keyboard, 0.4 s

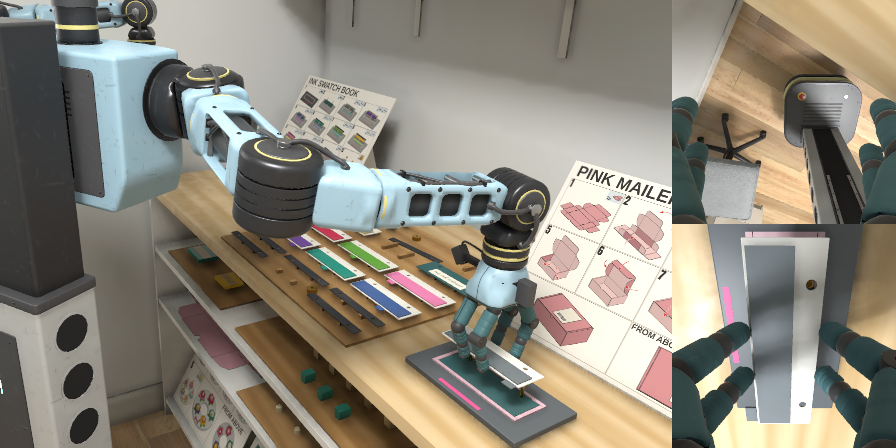R 232 470 752, 0 100 0, 84 0 54, 45, tips 19 -30 131, 19 31 131, -19 31 132, -19 -31 131. L -419 301 1426, 0 100 0, 89 0 -46, 112, tips 19 66 131, 19 -66 131, -19 -66 131, -19 66 131. Base. Camera 538, 1 36 93, 100 -4 0

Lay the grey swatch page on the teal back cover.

R> f5 x3
